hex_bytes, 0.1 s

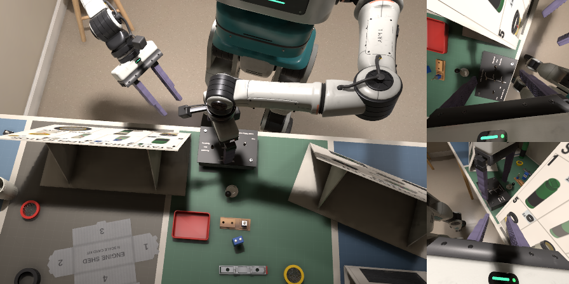R -123 898 468, 53 72 -45, -65 0 -76, 50. L 15 932 381, 0 100 0, -32 0 95, 124. Base. Camera 1023, 0 93 37, 100 0 0

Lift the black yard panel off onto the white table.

8008008008008008009B77EE7E983881B8029B7073800800800
